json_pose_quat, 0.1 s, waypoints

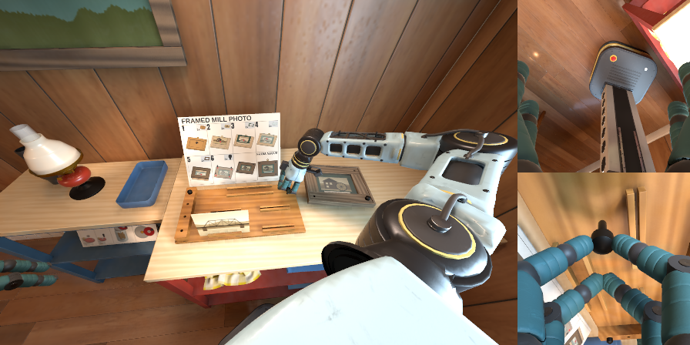R 393 -373 101, 17 19 -97, -75 66 0, 13, tips 18 -15 130, 19 14 130, -19 4 130, -19 -6 130. L 392 278 267, 0 0 -100, 32 -95 0, 112, tips 19 66 131, 19 -66 131, -19 -66 131, -19 66 131. Base. Head -36 46. Camera 117 -48 619, 55 -41 -73, -59 -81 0
{"right": {"position": [0.393, -0.373, 0.101], "rotation": [0.116, -0.410, 0.903, 0.053], "gripper": 0.013, "thumb": [0.018, -0.015, 0.130], "index": [0.019, 0.014, 0.130], "middle": [-0.019, 0.004, 0.130], "ring": [-0.019, -0.006, 0.130]}, "left": {"position": [0.392, 0.278, 0.267], "rotation": [0.000, 0.987, 0.161, -0.001], "gripper": 0.112, "thumb": [0.019, 0.066, 0.131], "index": [0.019, -0.066, 0.131], "middle": [-0.019, -0.066, 0.131], "ring": [-0.019, 0.066, 0.131]}, "base": [0.000, 0.000, 0.000], "head": [-0.633, 0.810]}

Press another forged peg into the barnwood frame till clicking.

{"right": {"position": [0.338, -0.462, 0.097], "rotation": [0.109, -0.411, 0.904, 0.050], "gripper": 0.000, "thumb": [0.018, -0.004, 0.126], "index": [0.019, -0.003, 0.122], "middle": [-0.019, -0.014, 0.120], "ring": [-0.019, 0.010, 0.121]}, "left": {"position": [0.392, 0.279, 0.267], "rotation": [0.000, 0.988, 0.155, -0.001]}, "head": [-0.629, 0.809]}
